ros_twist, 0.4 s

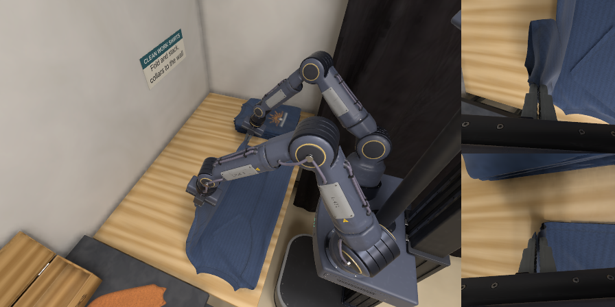R 580 -319 77, 32 0 -95, -95 0 -32, 4. L 584 179 206, 33 0 -95, -95 0 -33, 2. Base. Camera 265 555 980, 29 -61 -74, -92 -39 -5

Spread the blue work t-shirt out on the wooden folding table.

right_twist: {linear: {x: 0.031, y: -0.001, z: 0.000}, angular: {x: 0.00, y: 0.00, z: 0.00}}
right_gripper: {position: 0.001}
left_twist: {linear: {x: 0.030, y: -0.001, z: 0.000}, angular: {x: 0.00, y: 0.00, z: 0.00}}
left_gripper: {position: 0.000}
cmd_vel: {linear: {x: -0.033, y: 0.000}, angular: {z: -0.002}}
